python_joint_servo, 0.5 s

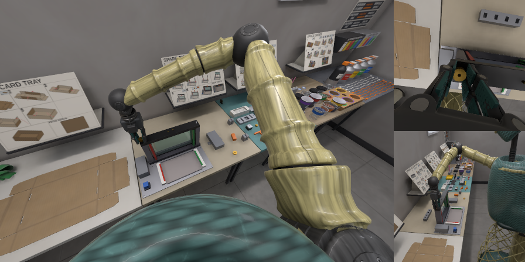R joints 110 8 69 105 106 68 85, 599 188 236, 0 1 -100, 9 -100 0, 23. Torso joints 776. Base. Head -11 48. Camera 128 -15 762, 65 -13 -75, -19 -98 0
arm.servo_j([1.927, 0.147, 1.209, 1.834, 1.848, 1.194, 1.475])
arm.gripper.move(0.023)
torso.move(0.776)
base.move(0.000, 0.000, 0.000)
head.move(-0.191, 0.841)

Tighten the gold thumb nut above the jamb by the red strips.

arm.servo_j([1.925, 0.148, 1.210, 1.833, 1.847, 1.195, 1.462])
arm.gripper.move(0.040)
